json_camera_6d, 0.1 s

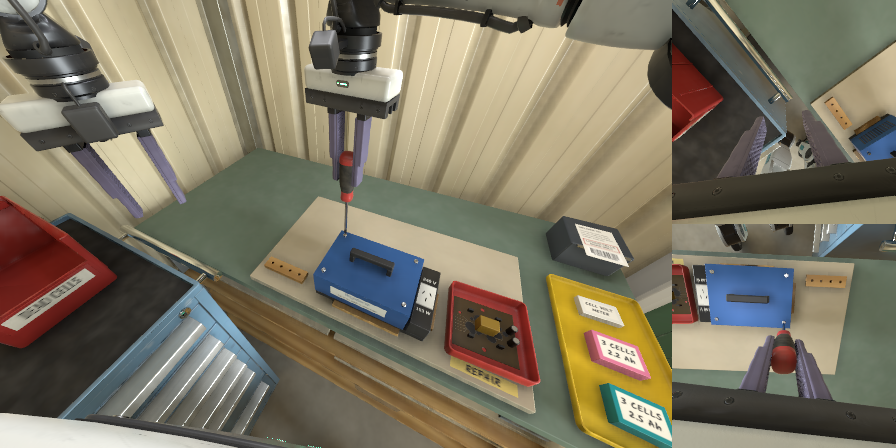R 21 -90 414, 0 71 71, -85 -37 37, 29. L -301 -38 378, 0 70 71, 82 -40 40, 53. Base. Head 8 45. Camera 497, 0 -71 -71
{"right": {"position": [0.021, -0.090, 0.414], "rotation": [-0.523, 0.604, -0.602, -0.853, -0.370, 0.369], "gripper": 0.029}, "left": {"position": [-0.301, -0.038, 0.378], "rotation": [-0.567, -0.585, 0.580, 0.824, -0.403, 0.399], "gripper": 0.053}, "base": [0.000, 0.000, 0.000], "head": [0.138, 0.787]}

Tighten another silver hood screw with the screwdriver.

{"right": {"position": [0.021, -0.090, 0.414], "rotation": [-0.053, 0.707, -0.705, -0.999, -0.037, 0.037], "gripper": 0.000}, "left": {"position": [-0.301, -0.038, 0.378], "rotation": [-0.567, -0.585, 0.580, 0.824, -0.403, 0.399], "gripper": 0.054}, "base": [0.000, 0.000, 0.000], "head": [0.139, 0.787]}
